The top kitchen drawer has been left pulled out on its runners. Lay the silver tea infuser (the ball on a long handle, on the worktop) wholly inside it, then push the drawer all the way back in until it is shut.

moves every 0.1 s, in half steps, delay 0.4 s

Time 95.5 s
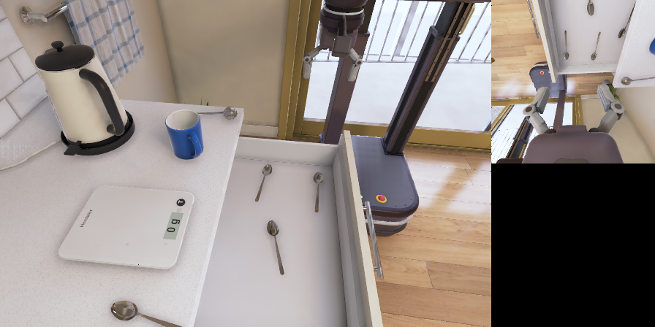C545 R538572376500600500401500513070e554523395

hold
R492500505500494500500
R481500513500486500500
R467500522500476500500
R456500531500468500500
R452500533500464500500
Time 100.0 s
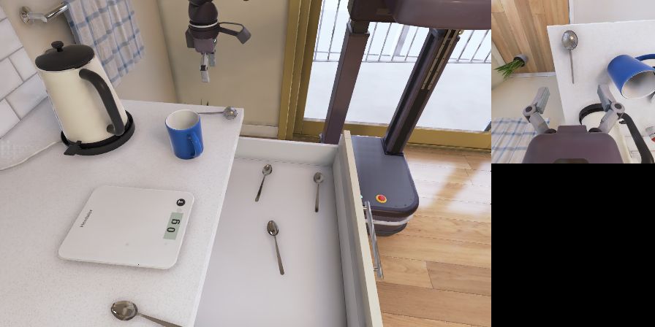C545 R476593418500600500487500401070e498543430

R500554500e502542500
R500554500e502542500
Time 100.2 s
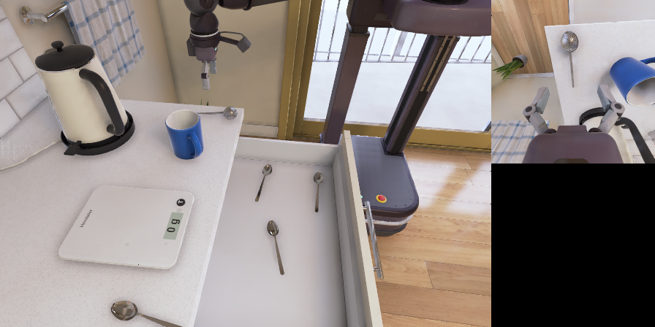C545 R476598418500600500487500401070e498548430

R500548500e502542500
R500538500e502538500
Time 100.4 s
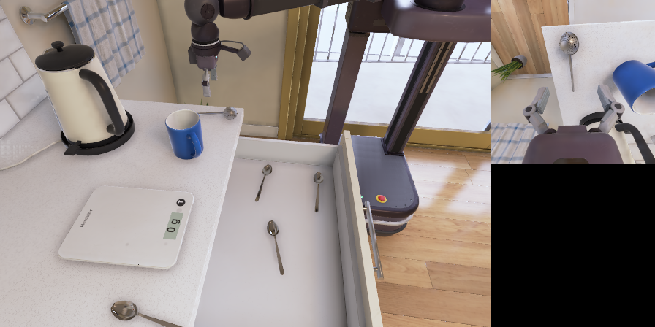C545 R476603418500600500487500401070e498553430

R500520500e502520500
hold
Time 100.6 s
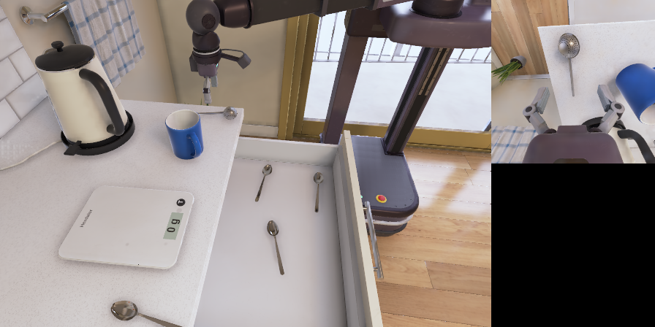C545 R476608418500600500487500401070e498558430

hold
hold
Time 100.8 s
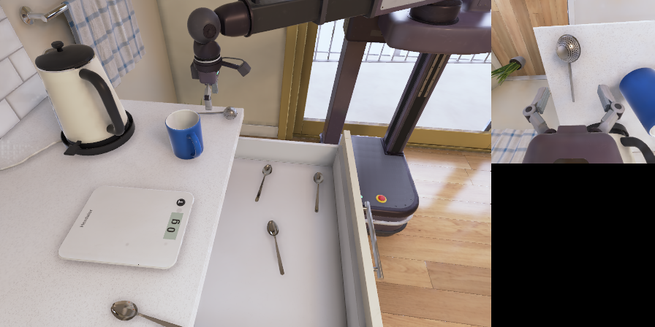C545 R476613418500600500487500401070e498563430

hold
R500504500
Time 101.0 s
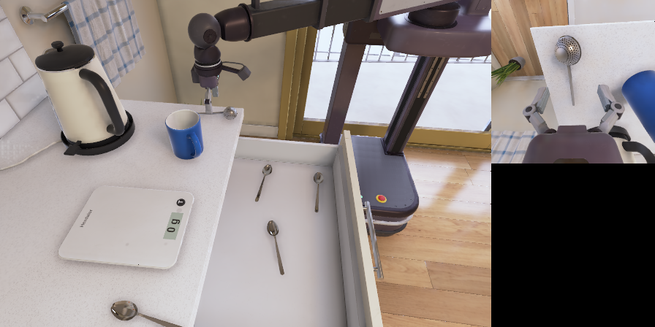C545 R476615418500600500487500401070e498566430

R500516500e502516500
R500530500e502532500
R500538500e502538498
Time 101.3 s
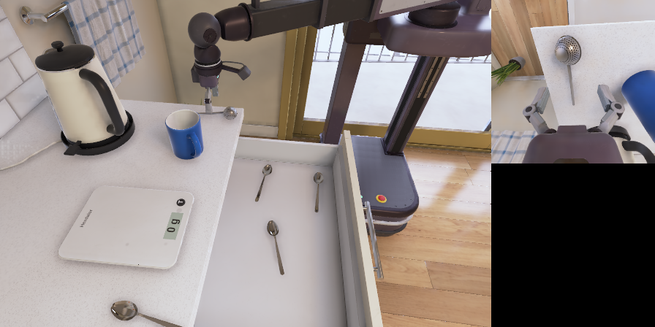C545 R476615418500600500487500401070e498566430

R500532500e502532498
R500516500e502516498
